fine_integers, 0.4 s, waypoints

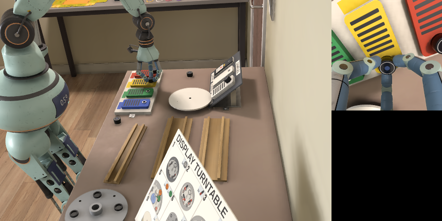R 410 184 45, 0 0 -100, 82 57 0, 22, tips 0 -18 146, 17 9 145, -16 10 146. Base. Camera 728 -1278 803, -15 84 -53, 99 12 -10
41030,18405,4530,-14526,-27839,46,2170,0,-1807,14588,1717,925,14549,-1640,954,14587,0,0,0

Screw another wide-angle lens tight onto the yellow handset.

41070,18423,4560,-24631,-19463,51,775,0,-752,14116,327,192,13792,-110,71,13737,-14,16,-3
